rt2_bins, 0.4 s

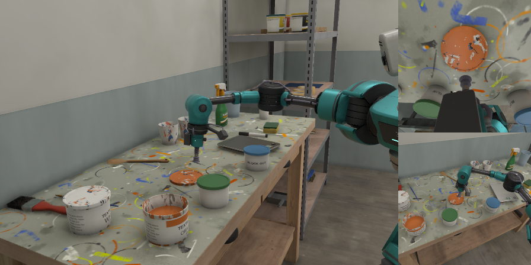R 518 -406 67, 10 1 -99, -60 -79 -7, 40. Camera 838 602 468, -30 -91 -28, -95 32 -3

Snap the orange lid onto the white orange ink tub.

0 128 110 110 128 127 128 0
